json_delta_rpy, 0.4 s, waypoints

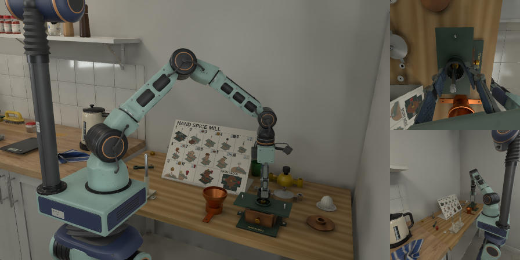R 393 -443 136, 3 -6 -100, -96 -28 -1, 49. Base. Camera -745 -656 706, 87 39 -29, 42 -91 3

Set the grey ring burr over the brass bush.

{"arm": {"position": {"x": -0.4, "y": 0.1, "z": -11.1}, "rotation": {"roll": -0.1, "pitch": -0.1, "yaw": 0.0}, "grip": 0.28}, "base": {"forward": 0.1, "left": 0.0, "turn_left": 0.0}}
